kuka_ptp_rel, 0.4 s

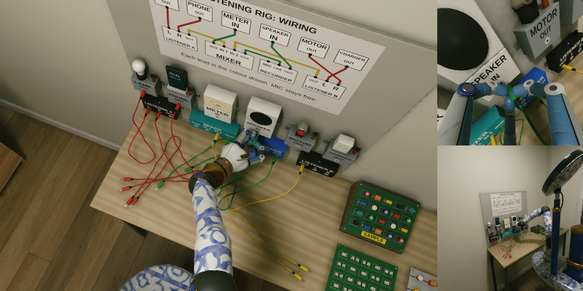R joints -135 -26 -118 118 56 -50 94, 660 -42 236, 88 -34 -34, -45 -35 -82, 9, tips 0 -12 132, 11 7 131, -12 6 131. Torso joints 460. Base. Camera 199 -93 1282, 35 13 -93, 38 -92 1

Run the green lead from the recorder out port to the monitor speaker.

PTP_REL {A1 4.54, A2 2.88, A3 0.82, A4 -0.52, A5 2.20, A6 11.11, A7 -7.41}
GRIP(0.0)
